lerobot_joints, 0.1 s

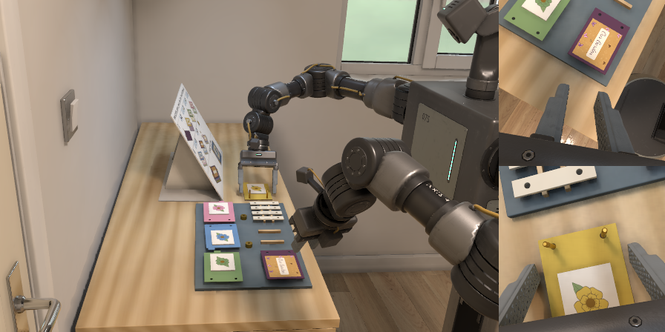R joints 89 68 -99 103 -61 19 -139, 473 -380 839, 5 47 -88, 100 -8 2, 92. L joints 88 51 -70 122 -71 10 -89, 482 179 976, 14 -55 -82, -97 -26 1, 28. Torso joints 657. Base. Camera 747 1015 1483, -16 -91 -37, -99 16 4
{"right_j1.pos": 89.2, "right_j2.pos": 68.5, "right_j3.pos": -99.1, "right_j4.pos": 103.0, "right_j5.pos": -61.3, "right_j6.pos": 18.9, "right_j7.pos": -138.7, "right_grip.pos": 84, "left_j1.pos": 87.5, "left_j2.pos": 50.7, "left_j3.pos": -69.9, "left_j4.pos": 122.1, "left_j5.pos": -71.2, "left_j6.pos": 10.0, "left_j7.pos": -89.4, "left_grip.pos": 25, "t1.pos": 656.6, "forward.pos": 0.0, "left.pos": 0.0, "turn_left.pos": 0.0}

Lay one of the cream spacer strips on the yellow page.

{"right_j1.pos": 91.2, "right_j2.pos": 68.9, "right_j3.pos": -98.1, "right_j4.pos": 104.0, "right_j5.pos": -63.6, "right_j6.pos": 19.8, "right_j7.pos": -137.6, "right_grip.pos": 84, "left_j1.pos": 87.5, "left_j2.pos": 50.8, "left_j3.pos": -69.9, "left_j4.pos": 122.2, "left_j5.pos": -71.2, "left_j6.pos": 10.0, "left_j7.pos": -89.4, "left_grip.pos": 25, "t1.pos": 656.7, "forward.pos": -0.2, "left.pos": 0.0, "turn_left.pos": 0.0}
